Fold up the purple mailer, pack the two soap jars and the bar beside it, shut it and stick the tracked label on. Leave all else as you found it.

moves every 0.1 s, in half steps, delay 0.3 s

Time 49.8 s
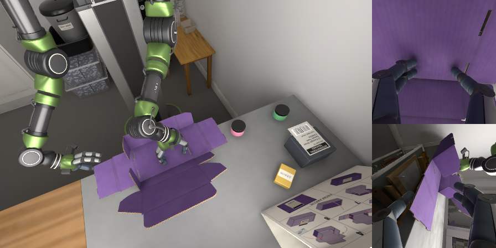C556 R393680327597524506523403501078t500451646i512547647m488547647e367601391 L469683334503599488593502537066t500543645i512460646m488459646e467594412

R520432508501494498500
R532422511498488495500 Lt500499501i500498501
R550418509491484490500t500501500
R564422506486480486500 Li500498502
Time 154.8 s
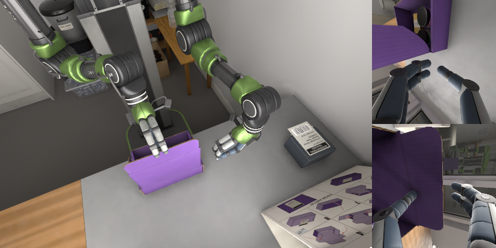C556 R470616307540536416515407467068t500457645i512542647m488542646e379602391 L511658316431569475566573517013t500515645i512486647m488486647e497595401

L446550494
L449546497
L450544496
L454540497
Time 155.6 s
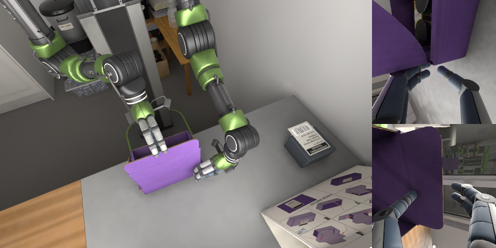C556 R469616307540536416515407467068t500457645i512542647m488542646e379602391 L493676308425562477559579518013t500515645i512486647m488485647e496591392

hold
hold
hold
R496524511493498497500
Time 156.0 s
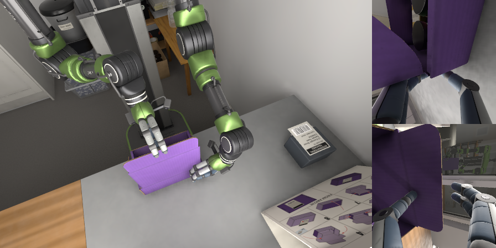C556 R470616307540536416515407467068t500457645i512542647m488542646e379602391 L492677309425562477559579518013t500515645i512485647m488485647e495592393

R492546520482498491500
R490554526465498484500
R490546526451500477500
R489538528444498472500
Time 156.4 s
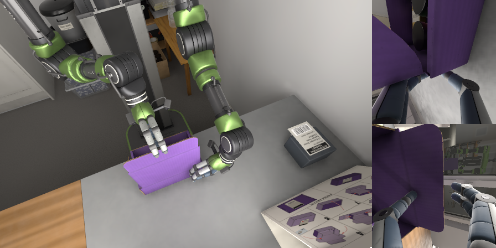C556 R469619308541533415514406470068t500457645i512542647m488542646e376602392 L492677309425562477559579518013t500515645i512485647m488485647e495592393

R490538531444498472500
R492544527450498474500t500501500i500499500m500498500
R494550521455498478500t500504500i500494500m500493500
R497554514466498482500t500508499i500488500m500488500
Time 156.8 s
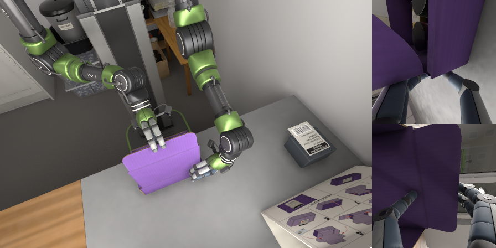C556 R468624311542506410503400495072t500458645i512547647m488546646e368601396 L491677310425562477559579518013t500515645i512486647m488485647e495592393

R498554510477498489500t500514498i500481500m500480500
R500548506486498492500t500515497i500480499m500479499 Li500499500
R498540506t500491501i500496500m500497501
R496536505498500499500t500485502m500502501
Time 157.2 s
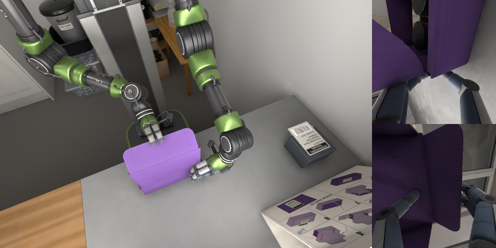C556 R467631314542478412490403520062t500466644i512546646m488545646e365601396 L491677309425562477559579518013t500515645i512486647m488485647e496592392

R497534503504500501500m500503501
R497530501
R498528499505500504500
R500526496507502505500i500495500m500496500
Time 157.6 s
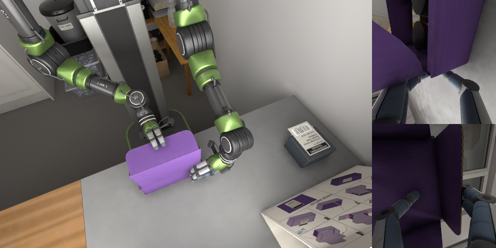C556 R467637315542475413489403523069t500458645i512545646m488545647e367601395 L491677309425562477559579518013t500515645i512486647m488485647e496592392

R500522496509502505500m500495500
R500516496509502504500i500494501
R499508497506500502500i500494500m500494499
Ri500493500m500493499
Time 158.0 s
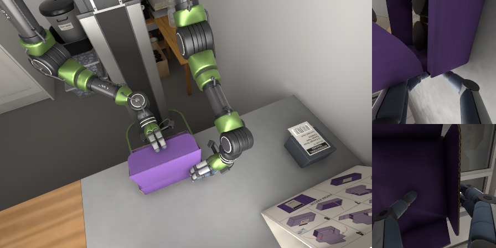C556 R467642315543478412491402520072t500457645i512546646m488546647e368601395 L491677309425562477559579518013t500515645i512486646m488485647e496592392

R498498499t500498500i500496500m500495500
R496486505509502505500
R493472508520504510500t500496500i500499500m500499500
R496462505537504515500i500500501
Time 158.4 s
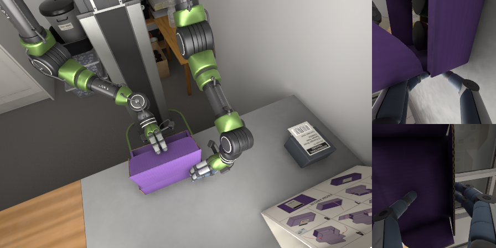C556 R467643315544481412491402517070t500456645i512543647m488544646e368601395 L491677309425562477559579518013t500515645i512486646m488485647e496592392

R501458496554504515500t500497500i500502500m500501500
R508458490570502514500t500497500i500503500m500503500
R514458491580500510500t500497500i500504500m500504500
R519466495583498507500t500496500i500506500m500506500
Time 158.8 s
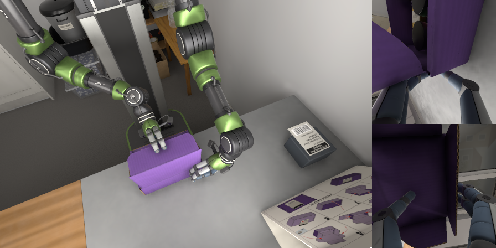C556 R466638315542498409498400501075t500452645i512545647m488545646e364601396 L491677310425562477559579518013t500515645i512485647m488485647e496592392

R518474498578498503500
R513482501555496502500m500504500
R507488503530498501500m500501500
R501494503t500499500
